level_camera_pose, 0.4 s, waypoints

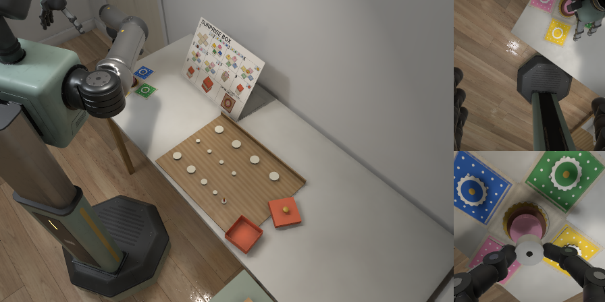R -463 1168 1283, -1 100 0, 12 0 -99, 24, tips 0 -22 145, 23 90 138, 0 20 147, -23 91 138. L -627 856 1193, 0 100 0, 95 0 -31, 126, tips 0 76 145, 23 -74 147, 0 -74 147, -23 -74 147. Base. Camera 1252, 1 82 58, 100 -1 0
R384792571499600500512500401024t500500500i500500500m500500500r500500500 L343714548500600500595500469126t500500500i500500500m500500500r500500500 B500500500

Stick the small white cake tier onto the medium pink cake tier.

R385792570499600500511500401009t500503499m500495499
